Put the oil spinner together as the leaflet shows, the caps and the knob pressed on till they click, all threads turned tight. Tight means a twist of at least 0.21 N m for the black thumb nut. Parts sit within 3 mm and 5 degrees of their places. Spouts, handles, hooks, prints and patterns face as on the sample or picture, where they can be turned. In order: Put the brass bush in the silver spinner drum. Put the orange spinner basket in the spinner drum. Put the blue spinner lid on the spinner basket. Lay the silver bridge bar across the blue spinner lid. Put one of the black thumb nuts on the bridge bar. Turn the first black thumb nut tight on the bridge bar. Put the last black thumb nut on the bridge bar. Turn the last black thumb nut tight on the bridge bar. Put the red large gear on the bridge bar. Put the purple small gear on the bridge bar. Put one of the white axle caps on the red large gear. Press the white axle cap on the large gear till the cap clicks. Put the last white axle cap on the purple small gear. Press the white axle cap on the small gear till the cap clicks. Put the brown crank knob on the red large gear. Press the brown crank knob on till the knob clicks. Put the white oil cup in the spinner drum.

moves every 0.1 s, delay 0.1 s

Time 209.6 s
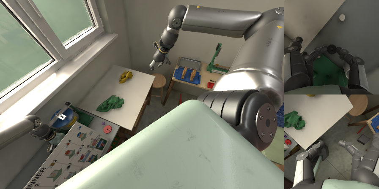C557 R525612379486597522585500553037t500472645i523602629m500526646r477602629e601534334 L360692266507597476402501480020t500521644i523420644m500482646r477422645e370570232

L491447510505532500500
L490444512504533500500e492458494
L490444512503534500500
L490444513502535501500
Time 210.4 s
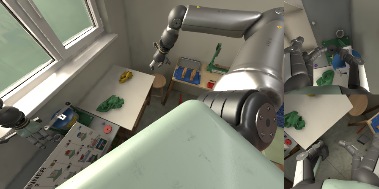C557 R525612379486597522585500553037t500472645i523602629m500526646r477602629e601534334 L353647276485598487427498568020t500521644i523421644m500482646r477422645e365541223

L501475519498533504500e506481510
L497504520498530504500e505500518
L492526519497526504500e502520518
L490531514497521504500e501524515
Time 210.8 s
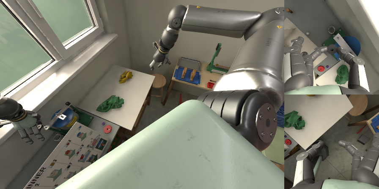C557 R524612379486597522585500553037t500472645i523602629m500526646r477602629e600534334 L351642285475597493467498594020t500521644i523421644m500482646r477422645e366534226

L492523509498515503500e500522508
L496511503500508501500e500513505
L499503498e500503501
Le500501502
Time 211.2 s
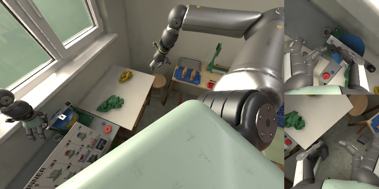C557 R525612379486597522585500553037t500472645i523602629m500526646r477602629e601534333 L348650289471596495485500599020t500521644i523421644m500482646r477422645e367542230

L501499499500500501500
hold
L500500500500500500500
hold
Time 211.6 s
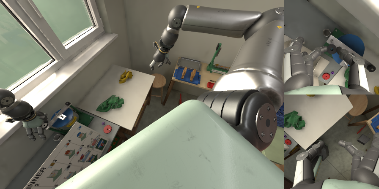C557 R525612379486597522585500553037t500472645i523602629m500526646r477602629e601534334 L348650289471595495485500599020t500521644i523421644m500482646r477422645e367542230

L498499498
L496499497
L494499498
L494500498
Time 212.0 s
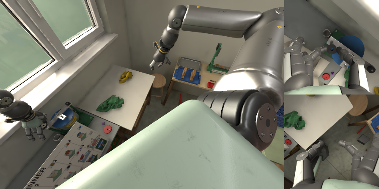C557 R525612379486597522585500553037t500472645i523602629m500526646r477602629e601534334 L347650289471596495485500599020t500521644i523421644m500482646r477422645e367542230

L495500498
L496500498e499507499
L496500499e499508499
L496501498e499508498
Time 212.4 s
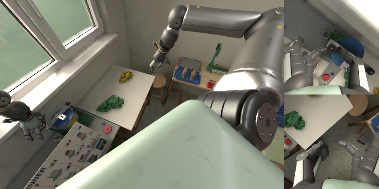C557 R525612379486597522585500553037t500472645i523602629m500526646r477602629e601534333 L345650288471596496485500599020t500521644i523421644m500482646r477422645e366543229

L497501498
L498501498
L499502499
L500504499
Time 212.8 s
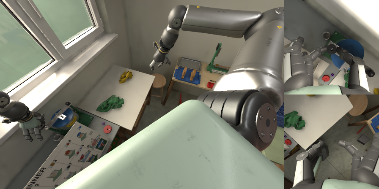C557 R525612379486597522585500553037t500472645i523602629m500526646r477602629e601534334 L343651288471596496485500599020t500521644i523421644m500482646r477422645e366545228

L500505499
L500505498
L501504498
L500499499t500489497i500501501m500514496
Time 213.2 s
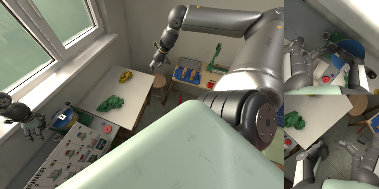C557 R525612379486597522585500553037t500472645i523602629m500526646r477602629e601534334 L343653288471595496485500599020t500521644i523421644m500483646r477422645e366546228

L500499499
hold
hold
hold
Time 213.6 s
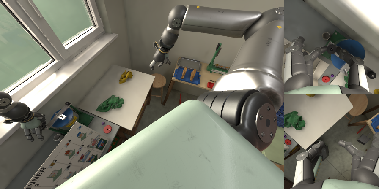C557 R525612379486597522585500553037t500472645i523602629m500526646r477602629e601534334 L343653288471596496485500599020t500520644i523422645m500482646r477422645e366546228

hold
hold
L501499498
L501497498
hold
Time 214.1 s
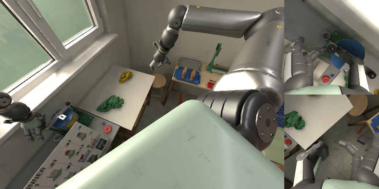C557 R525612379486597522585500553037t500472645i523602629m500526646r477602629e601534334 L343652288471596496485500599020t500520644i523422645m500481647r477422645e366546228

L500498498
L501500497
L501502498t500492497m500516494
L500504499
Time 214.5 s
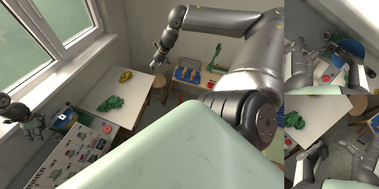C557 R525612379486597522585500553037t500472645i523602629m500526646r477602629e601534334 L344652288471596496485500599020t500519644i523422645m500481647r477422645e366546228

L500504499
L500504499
L500504499
L501504499
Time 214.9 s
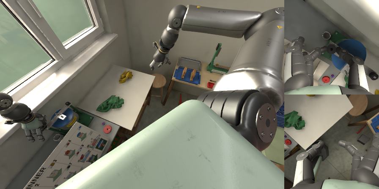C557 R525612379486597522585500553037t500472645i523602629m500526646r477602629e601534334 L343654288471596495485500599020t500520644i523422645m500481647r477422645e366547228

L501504499
L500504499
L500499499
hold
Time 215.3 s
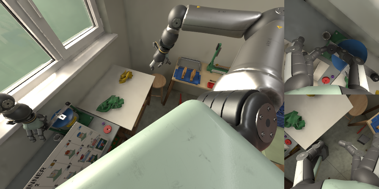C557 R525612379486597522585500553037t500472645i523602629m500526646r477602629e601534334 L343656288471595495485500599020t500520644i523422645m500482646r477422645e366548229

Lt500490497
hold
hold
hold
L500500499500501500500
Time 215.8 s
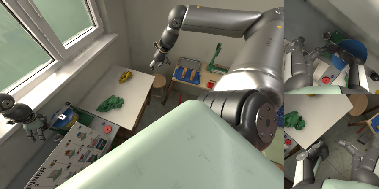C557 R525612379486597522585500553037t500472645i523602629m500526646r477602629e601534334 L343655288471596495485500599020t500520645i523422645m500482646r477422645e366548229

L500500499498508500500t500487495m500519493
L500501499497517499500t500486495m500520492
L500501498498528499500e495504485
L500500497499537499500t500487495m500521492
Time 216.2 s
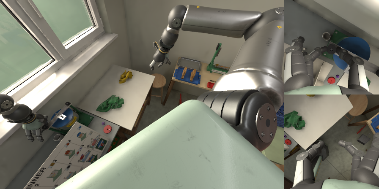C557 R525612379486597522585500553037t500472645i523602629m500526646r477602629e601534333 L343655288471596499509504600020t500519644i523422645m500482646r477422645e365548226

L499500497500541499500
L499500497501541500500e494502468
L498500496505541506500
L497500496509537510500
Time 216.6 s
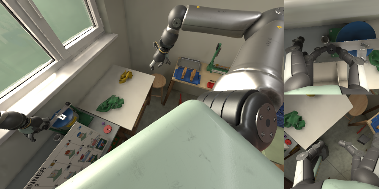C557 R525612379486597522585500553037t500472645i523602629m500526646r477602629e601534334 L343656288474595519565503576020t500520644i523422645m500482646r477422645e362548211

L498499497507522507500
Lt500487495m500519492
hold
Lt500487495m500517493
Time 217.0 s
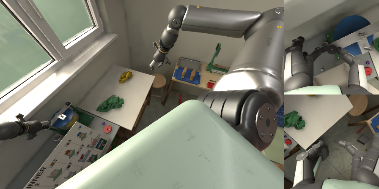C557 R525612380486597522585500553037t500472645i523602629m500526646r477602629e601534334 L343656288473592529578503562020t500521644i523422645m500483646r477422645e362549203

Lt500490497m500513495
L499500499499497500500t500497499m500505499
L500500499497494498500t500501500m500500501
L501500499496490496500m500499500
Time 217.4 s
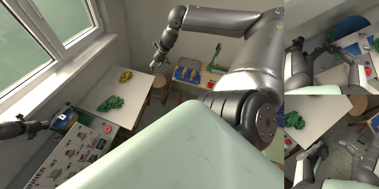C557 R525612380486597522585500553037t500472645i523602629m500526646r477602629e601534334 L343656288473592528577504564021t500521645i523422645m500482647r477422645e362549204

L501500500495484494500t500501500
L502499501495468494500m500499499
L503498502497453495500t500503500m500497500
L504498502498446497500m500497500
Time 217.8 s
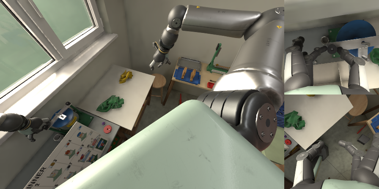C557 R525612380486597522585500553037t500472645i523602629m500526646r477602629e601534334 L344656288473596509540503592026t500524645i523422645m500479647r477422645e363550217

L502499502499444499500t500503500
L501499503500443500500t500501500i500490495m500498500r500490495
L500500502500443500500i500486492r500486492e515506544
L500502500499443500500i500485491r500486492e519499545
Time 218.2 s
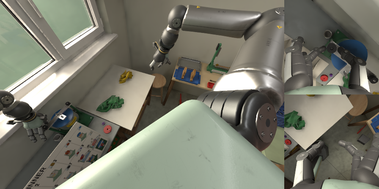C557 R525612379486597522585500553037t500472645i523602629m500526646r477602629e601534334 L344656288477596486459503591031t500526645i523415642m500477647r477415641e368553234

L497501500499447500500i500487491r500487492e520498541
L498501499500467500500i500488491r500490493
L499499499500488501500i500491493r500492493
hold
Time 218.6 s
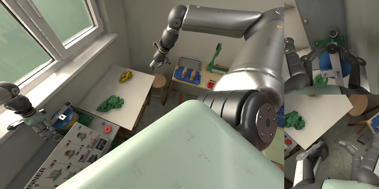C557 R525612379486597522585500553037t500472645i523602629m500526646r477602629e601534333 L344656288487596476420504560031t500526645i523401633m500477647r477401633e372553243

hold
L500500498i500499499
Lr500496496
hold
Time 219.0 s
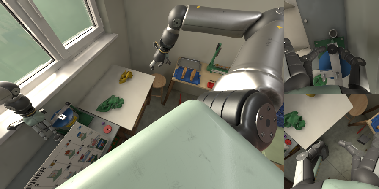C557 R525612379486597522585500553037t500472645i523602629m500526646r477602629e601534334 L344656288486596476419503559031t500526645i523398629m500477647r477402633e373553244

L500500498
hold
Lr500496496
hold
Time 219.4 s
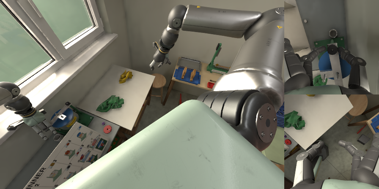C557 R525612379486597522585500553037t500472645i523602629m500526646r477602629e601534333 L344656288486596476419503559031t500526645i523397629m500477647r477403634e373553244

hold
L500498499500503499500t500497500m500504500r500495495
L499497500500506499500t500495500m500506500
L499497500501510500500m500505500
L501498499501516501500t500496500
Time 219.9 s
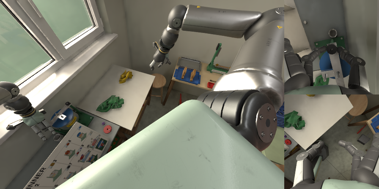C557 R525612379486597522585500553037t500472645i523602629m500526646r477602629e601534333 L343656288486596477423504564025t500523645i523397629m500480647r477403634e372553243

L502499498500532501500t500497499i500501501m500508497r500496496
L503499498500548500500t500490496i500505504m500519492r500498499e491484480
L503499496500556500500t500485494i500506505m500527488r500502501e487489469
L502499495501557500500i500506505m500525489r500505504e485499460
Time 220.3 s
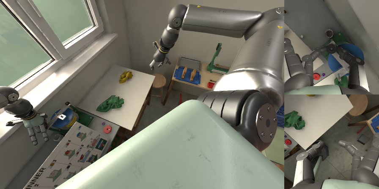C557 R525611379486597522585500553037t500472645i523602629m500526646r477602629e601534333 L344655288475596488468504595021t500520644i523400631m500482646r477402633e369547237

L501499495501557500500t500484494i500506505m500526489r500506505e486502457
L500499496501557501500i500506505m500524490r500507505e489501458
L500499496504555506500t500485494i500507505m500523490e491505450
L499499497508549510500t500487495i500507505m500521491
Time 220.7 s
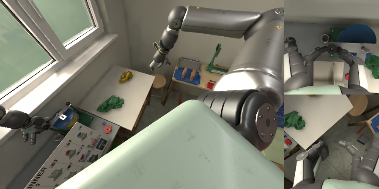C557 R525613379486597522585500553037t500472645i523602629m500526646r477602629e601535334 L344657287474596512550503587020t500520644i523406637m500482646r477409639e364548219

L499499498507531508500t500488496i500504503m500520492r500504503
L499498499503513504500i500503502m500519492r500504503
Lt500489496i500501500r500503502
Lm500518493r500499499
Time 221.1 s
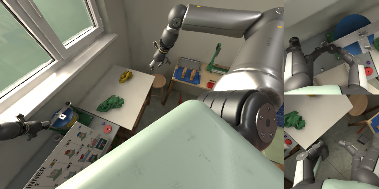C557 R525611380486597522585500553037t500472645i523602629m500526646r477602629e601534334 L344656288473592529579504562020t500521644i523412641m500483646r477413642e362549204

Lt500491497i500499500m500514495
L500498500500497499500t500497499m500506498r500498499
L500498500498494498500t500501500i500500501m500499500
L500498501496490496500
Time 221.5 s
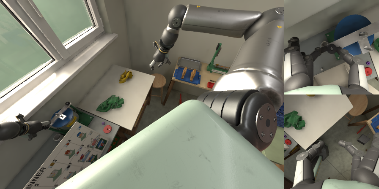C557 R525611380486597522585500553037t500472645i523602629m500526646r477602629e601534334 L344656287473592528577503564021t500521645i523412640m500482647r477415643e362549203

L500498501495485494500t500501500
L502498501495470494500m500499500
L503497501496454495500t500503500m500498500
L503498502498446497500t500503500m500497500
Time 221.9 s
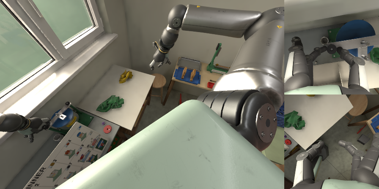C557 R525611380486597522585500553037t500472645i523602629m500526646r477602629e601534334 L344655288473596509542503591026t500523645i523414642m500479647r477413642e363549217

L502499502499444499500m500498499e510506544
L501500502499444499500t500501500i500496497r500498499
L499499502499444500500r500494496e516507543
L499501500499444500500i500489492m500499500e518504543
